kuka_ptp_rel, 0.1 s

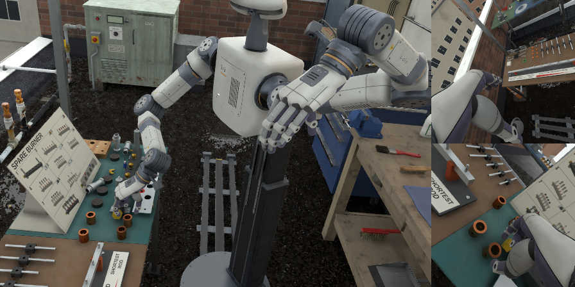R joints 42 17 -82 96 7 -86 89, 488 -7 910, 0 0 -100, 98 -18 0, 28, tips 15 17 124, 15 77 125, 7 43 74, -10 41 66, -21 39 59. L joints 39 125 -14 94 125 -79 -5, 348 534 1495, 0 0 -100, -100 0 0, 96, tips 15 12 123, 21 -106 124, 4 -106 125, -13 -107 122, -28 -104 102. Torso joints 879. Base. Camera 799 984 1832, -47 -72 -52, -87 49 10

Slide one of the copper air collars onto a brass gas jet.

R: PTP_REL {A1 -0.23, A2 -0.10, A3 -0.43, A4 -0.67, A5 -0.32, A6 0.65, A7 0.41}
R: GRIP(24.9)
R: SET_thumb({thumb_x -0.8, thumb_y -3.7, thumb_z 0.0})
R: SET_index({index_x -1.0, index_y 3.6, index_z 0.0})
L: PTP_REL {A1 0.05, A2 0.01, A3 -0.02, A4 0.01, A5 0.01, A6 -0.01, A7 -0.01}
